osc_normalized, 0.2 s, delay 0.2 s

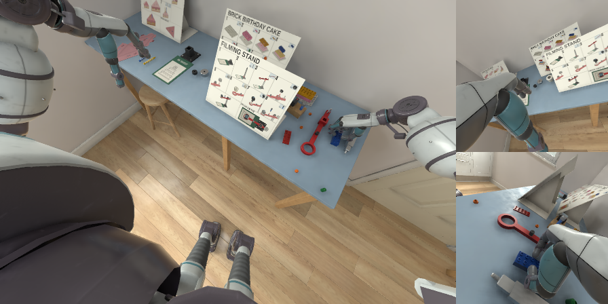R 693 -382 17, -9 0 -100, 20 98 -1, 10, tips 24 37 132, 26 81 136, 9 54 93. L 493 449 346, 0 0 -100, -100 0 0, 119, tips 21 14 152, 30 -130 154, 6 -130 154. Base. Camera 161 19 680, 39 13 -91, 31 -95 0

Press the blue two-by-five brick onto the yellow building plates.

[0.005, -0.004, 0.005, 0.000, 0.000, 0.000, 0.80, 0.000, 0.000, 0.000, 0.000, 0.000, 0.000, 0.000, 0.000, 0.000, 0.000, 0.000, 0.000, 0.000, 0.000, 0.000, -1.00, 0.000, 0.000, 0.000, 0.000, 0.000, 0.000, 0.000, 0.000, 0.000, 0.000, 0.000, 0.000]
